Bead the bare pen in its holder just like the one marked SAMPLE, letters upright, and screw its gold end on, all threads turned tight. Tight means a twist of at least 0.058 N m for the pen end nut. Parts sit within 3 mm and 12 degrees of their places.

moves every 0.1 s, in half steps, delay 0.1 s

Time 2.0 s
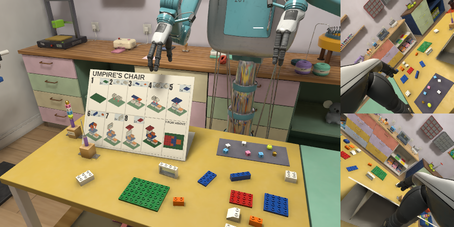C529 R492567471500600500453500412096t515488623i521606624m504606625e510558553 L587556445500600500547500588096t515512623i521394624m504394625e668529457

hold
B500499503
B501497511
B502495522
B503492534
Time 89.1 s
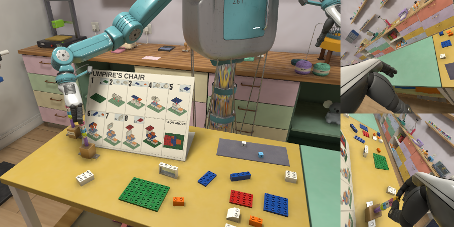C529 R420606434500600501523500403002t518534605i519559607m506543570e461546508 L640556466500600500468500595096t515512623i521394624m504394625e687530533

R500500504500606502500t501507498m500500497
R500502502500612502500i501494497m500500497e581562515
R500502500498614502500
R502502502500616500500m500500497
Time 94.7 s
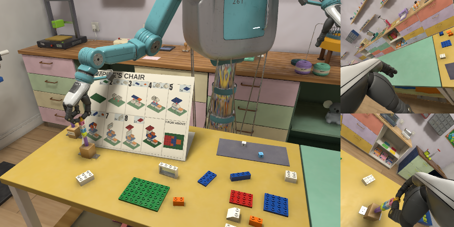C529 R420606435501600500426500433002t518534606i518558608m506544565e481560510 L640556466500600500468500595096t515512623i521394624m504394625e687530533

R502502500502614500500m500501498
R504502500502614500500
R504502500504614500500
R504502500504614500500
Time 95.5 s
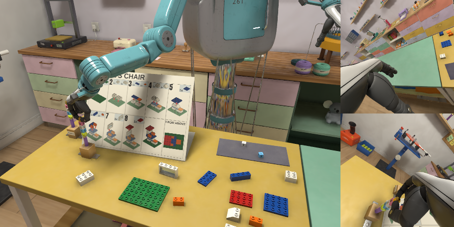C529 R421606435500600499428500569003t518534606i518558608m506545563e487544472 L640556466500600500468500595096t515512623i521394624m504394625e687530533

R502500500
R502500500500502498500
hold
hold
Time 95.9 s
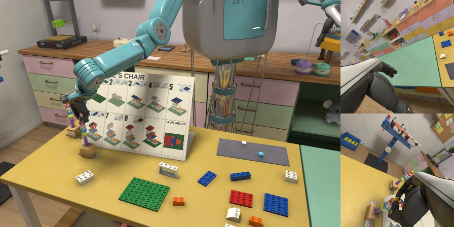C529 R421606435500600500433500575003t518534606i518558608m506545563e485541470 L640556466500600500468500595096t515512623i521394624m504394625e687530533

Rt500504498i501496498
R500502500500494500500t500501500i500499500
R498502500500462500500t500499500i500501500
R498502500500430500500t500498500i500502500
R500502500500408500500t500497501i500502500
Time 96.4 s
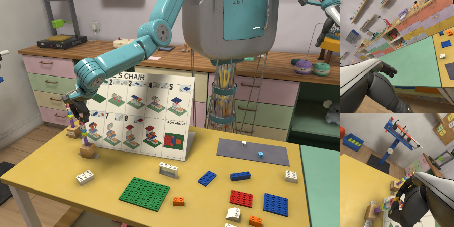C529 R421606435500600500422500562004t518533606i518559608m506545563e490548476 L640556466500600500468500595096t515512623i521394624m504394625e687530533

R498500502500396500500t500496501i500503500e526570596
R498500502500388500500t500496500i500503500
R498500500498386500500t500499499i499504499m500499505
R498500498498386500500i499502500m500500506
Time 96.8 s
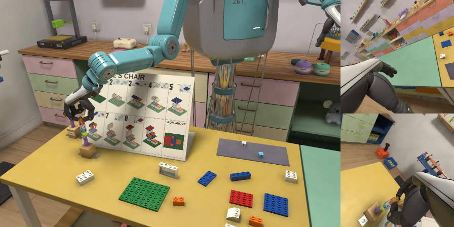C529 R421606435501600501400501492010t518529607i518563608m506545563e492560495 L640556466500600500468500595096t515512623i521394624m504394625e687530533

R496498498498386500500t500501500m500500506
R496498496498384500500m500500506
R498500496498384498500m500499505
R498500498498386498500m500499504
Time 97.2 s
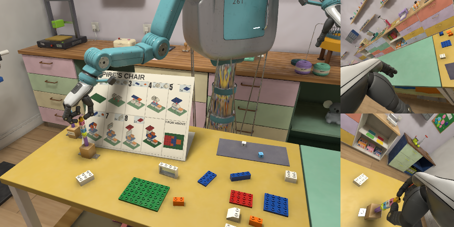C529 R420606435499600501438501422010t518530606i517564608m506544571e476557512 L640556466500600500468500595096t515512623i521394624m504394625e687530533

R498498498498388498500m500500502
R498498498498392498500
R498498496498402498500
R500498496498414498500
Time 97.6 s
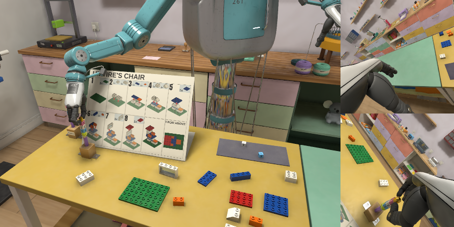C529 R420607434499600501512501401010t518530606i517564608m507544574e460545508 L640556466500600500468500595096t515512623i521394624m504394625e687530533

R500496498498444498500
hold
hold
hold
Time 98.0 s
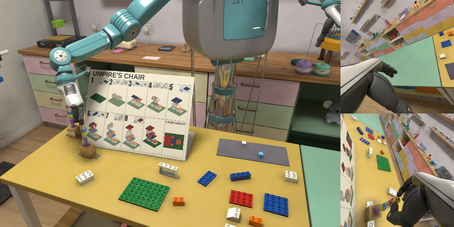C529 R420606434500600499543500410010t518530606i517564608m507544574e457538500 L640556466500600500468500595096t515512623i521394624m504394625e687530533

hold
Rt500505500i501495500
hold
R500500500500498500500i501494500
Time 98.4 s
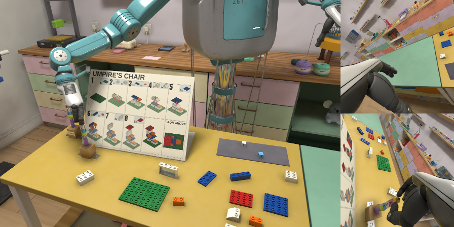C529 R420606434500600500543500410007t518532606i518562608m507544574e457538500 L640556466500600500468500595096t515512623i521394624m504394625e687530533

Rt500502500i501494500
Rt500498499i500498498
Rt500501498i500497497m500500498
Rt501505497i501495496m500500497
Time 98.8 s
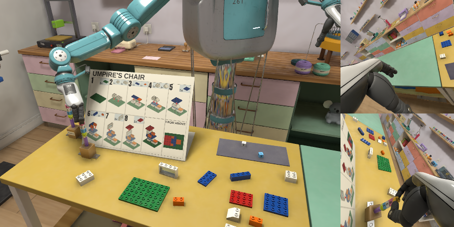C529 R420606434500600500544500410004t518532606i519558608m507544574e457538499 L640556466500600500468500595096t515512623i521394624m504394625e687530533

Rt501506497m500500497
R500500500500516500500t500507498i501494498m500500497
R500500502502550500500m500500497
R500500504502576500500m500500497e535562576
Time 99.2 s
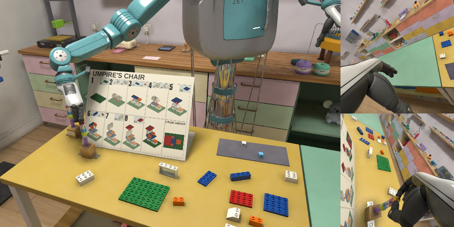C529 R420606434500600500536500407002t518534606i519558607m507544570e458542505 L640556465500600500468500595096t515512623i521394624m504394625e687530533

R500500504500592500500t501507497i501493497m500500497
R500500502498602500500m500500497
R500500502498610500500e573558521
R500500500498614502500m500500497
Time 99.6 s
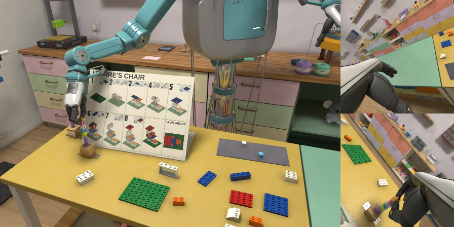C529 R420606435500600501470501405002t517534606i518558608m507544566e470554515 L640555466500600500468500595096t515512623i521394624m504394625e687530533

R502500500500614502500
R502500500500614500500
R502500500502616500500m500501498
R504502500502616500500
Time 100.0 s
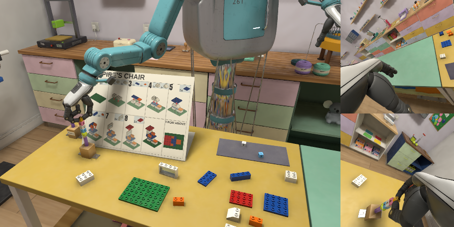C529 R420606435501600499410500456002t517534606i518558608m507544564e487561502 L640556466500600500468500595096t515512623i521394624m504394625e687530533

R504502500502614500500
R504500498504614500500
R504500498504606500500
R504500498504594500500
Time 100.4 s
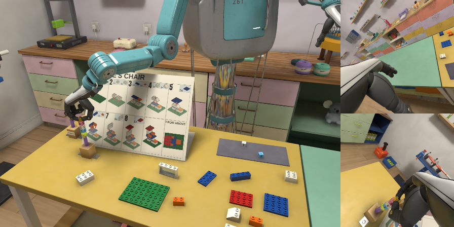C529 R421606435500600499407501536003t517534606i518558608m507545562e491552481 L640556466500600500468500595096t515512623i521394624m504394625e687530533

R504500498502582500500
R504500498502552498500
R502500500
hold
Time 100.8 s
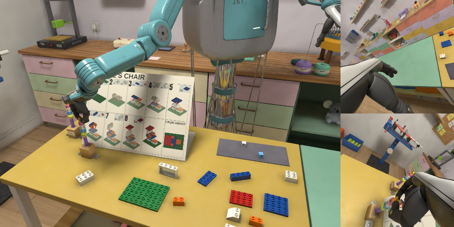C529 R421606435500600500433500574003t517534606i518558608m507545562e485541471 L640556466500600500468500595096t515512623i521394624m504394625e687530533

R500500500500500500500
hold
hold
Rt501503498i501497498
R500500500500494500500t500499500i500499500
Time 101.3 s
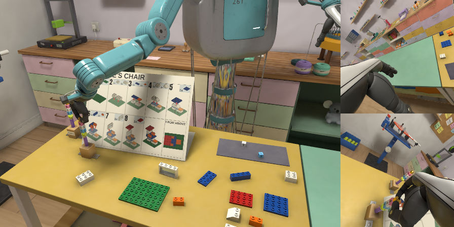C529 R421606435500600500433500575003t517534606i518558608m507545562e484541470 L640556466500600500468500595096t515512623i521394624m504394625e687530533

R500500500500464500500i500501500
R500500500500432500500t500498500i500502500
R500500502500410500500t500498500i500502500
R498500502500398500500t500497500i500503500
